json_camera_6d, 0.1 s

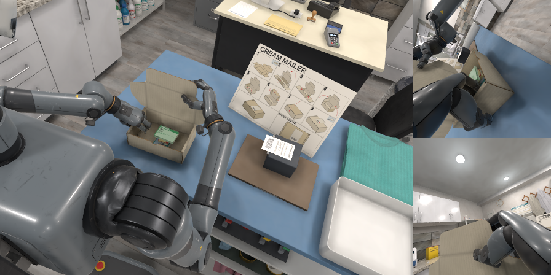R -66 -161 989, -78 -38 49, 41 -91 -5, 26, tips 17 25 123, 25 68 125, 6 68 124, -14 68 121. L -267 -40 1107, 5 32 95, -96 -25 13, 35, tips 17 -21 124, 26 -72 125, 6 -72 125, -13 -40 66. Base. Camera 1767, 12 -62 -78
{"right": {"position": [-0.066, -0.161, 0.989], "rotation": [-0.469, -0.157, -0.869, 0.406, -0.912, -0.055], "gripper": 0.026, "thumb": [0.017, 0.025, 0.123], "index": [0.025, 0.068, 0.125], "middle": [0.006, 0.068, 0.124], "ring": [-0.014, 0.068, 0.121]}, "left": {"position": [-0.267, -0.040, 1.107], "rotation": [-0.276, 0.915, -0.293, -0.960, -0.246, 0.135], "gripper": 0.035, "thumb": [0.017, -0.021, 0.124], "index": [0.026, -0.072, 0.125], "middle": [0.006, -0.072, 0.125], "ring": [-0.013, -0.040, 0.066]}, "base": [0.000, 0.000, 0.000]}

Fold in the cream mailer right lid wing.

{"right": {"position": [-0.063, -0.161, 0.990], "rotation": [-0.525, -0.013, -0.851, 0.323, -0.928, -0.185], "gripper": 0.026, "thumb": [0.017, 0.025, 0.123], "index": [0.025, 0.068, 0.124], "middle": [0.006, 0.068, 0.124], "ring": [-0.015, 0.068, 0.121]}, "left": {"position": [-0.269, -0.030, 1.119], "rotation": [-0.281, 0.903, -0.325, -0.959, -0.254, 0.125], "gripper": 0.035, "thumb": [0.017, -0.021, 0.123], "index": [0.025, -0.072, 0.125], "middle": [0.006, -0.072, 0.125], "ring": [-0.013, -0.042, 0.076]}, "base": [0.000, 0.000, 0.000]}
